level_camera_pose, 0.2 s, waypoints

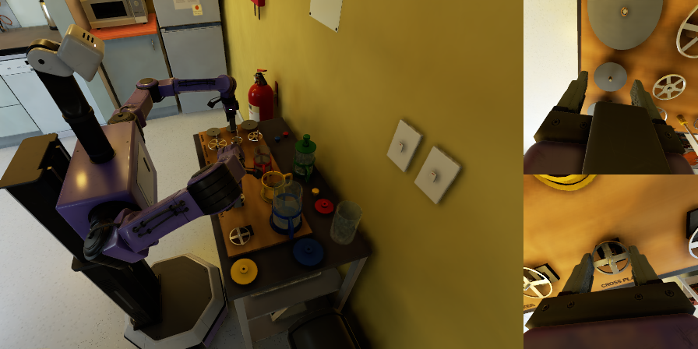R -118 787 676, 0 100 0, 12 0 -99, 57. L -177 765 1152, 0 100 0, 29 0 -96, 71. Base. Camera 818, -2 70 71, 100 3 0
R470697419500600500512500401057 L456691538500600500529500404071 B500500500

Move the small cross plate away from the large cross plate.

R471697419503600506513505401055
